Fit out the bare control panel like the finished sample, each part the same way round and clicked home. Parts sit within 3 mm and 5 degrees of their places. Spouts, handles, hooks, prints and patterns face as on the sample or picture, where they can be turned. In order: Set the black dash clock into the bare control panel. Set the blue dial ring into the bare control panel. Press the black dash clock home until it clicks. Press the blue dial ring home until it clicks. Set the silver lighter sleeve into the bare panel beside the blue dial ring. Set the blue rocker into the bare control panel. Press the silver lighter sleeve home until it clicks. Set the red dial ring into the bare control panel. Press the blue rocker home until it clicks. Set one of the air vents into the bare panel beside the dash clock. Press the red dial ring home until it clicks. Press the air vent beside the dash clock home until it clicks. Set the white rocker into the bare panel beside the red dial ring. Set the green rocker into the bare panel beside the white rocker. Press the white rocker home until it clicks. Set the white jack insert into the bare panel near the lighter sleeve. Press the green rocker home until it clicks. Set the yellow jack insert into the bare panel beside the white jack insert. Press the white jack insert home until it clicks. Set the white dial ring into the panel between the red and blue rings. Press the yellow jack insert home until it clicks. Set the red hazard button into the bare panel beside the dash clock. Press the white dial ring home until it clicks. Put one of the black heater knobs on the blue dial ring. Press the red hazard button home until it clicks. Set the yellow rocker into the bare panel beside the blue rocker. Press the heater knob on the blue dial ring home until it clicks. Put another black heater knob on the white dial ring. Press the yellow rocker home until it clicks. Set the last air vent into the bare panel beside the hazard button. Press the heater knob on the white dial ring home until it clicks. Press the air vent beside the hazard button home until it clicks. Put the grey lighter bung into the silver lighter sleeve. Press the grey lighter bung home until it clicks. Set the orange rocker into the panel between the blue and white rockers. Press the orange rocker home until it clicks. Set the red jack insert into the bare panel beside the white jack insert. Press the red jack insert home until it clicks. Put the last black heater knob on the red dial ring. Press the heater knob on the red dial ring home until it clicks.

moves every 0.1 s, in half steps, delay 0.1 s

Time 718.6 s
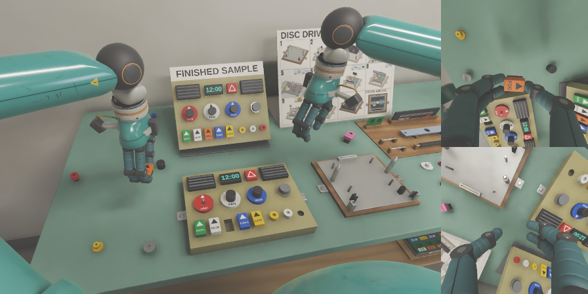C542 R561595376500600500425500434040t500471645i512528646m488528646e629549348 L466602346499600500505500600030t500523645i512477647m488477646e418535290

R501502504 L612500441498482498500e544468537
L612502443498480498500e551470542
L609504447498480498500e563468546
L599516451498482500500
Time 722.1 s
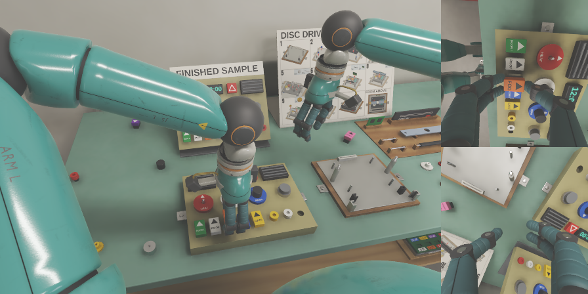C542 R562596378500600500424500434040t500471645i512528646m488528646e629550348 L509612324498600498480501598030t500523645i512477647m488477646e442526310

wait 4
L500504498
L500508498496502499500
L500510500
L500510500
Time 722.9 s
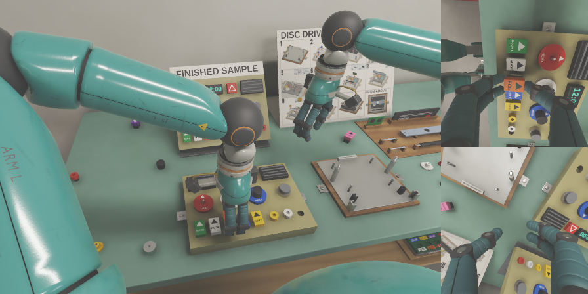C542 R562596378500600500424500434040t500471645i512528646m488528646e629550348 L509613324498600497481503598030t500523645i512477647m488477646e442527311

L500510500
L500510500
L500508500
L500508500
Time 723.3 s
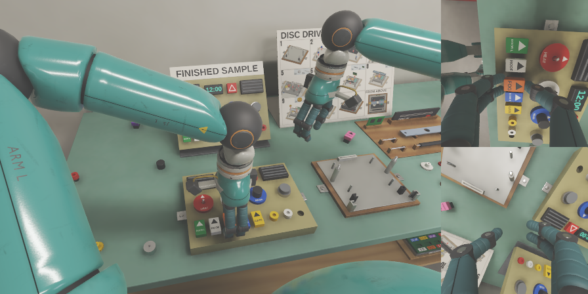C542 R562596378500600500424500434040t500471645i512528646m488528646e629550348 L509615324499600496481503598030t500523645i512477647m488477646e443528312

L500508500t500494498i500505498m500505499
L500506500t500499500i500501500m500501500
L500504500t500501500i500499500m500499500
Lt500502500i500498500m500497500
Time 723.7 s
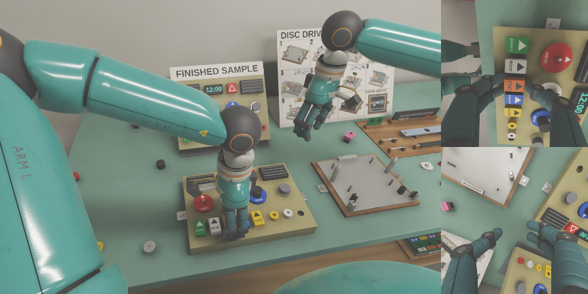C542 R562596378500600500424500434040t500471645i512528646m488528646e629550348 L509616324499600496481503598031t500524645i512476647m488477646e443529312

Lt500502500i500497500m500497500
hold
Lm500499500
L500498500t500501500
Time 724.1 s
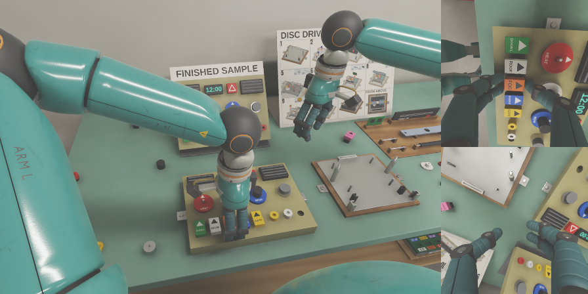C542 R562596378500600500424500434040t500471645i512528646m488528646e629550348 L509617324499600496481503598036t500526645i512474647m488474646e443529312

L500488500t500502500
L501480496
L502480490
L504486480502500498500
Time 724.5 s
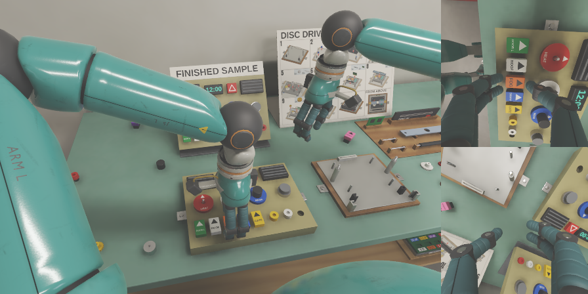C542 R562596378500600500424500434040t500471645i512528646m488528646e629550348 L509614323499600496481503598038t500528645i512473647m488473646e443528311

L506492467505500497500
L505502462505500497500
L503514474
L502522490e509500506
